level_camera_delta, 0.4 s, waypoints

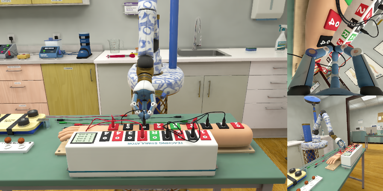R -8 361 764, -5 65 -76, -4 -76 -65, 6, tips 0 -16 147, 12 1 144, -5 2 140. Base. Camera 1297, -1 34 94, 100 2 0

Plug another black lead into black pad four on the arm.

R501504500510500499494t500500500i493501497m510495493 B500500500
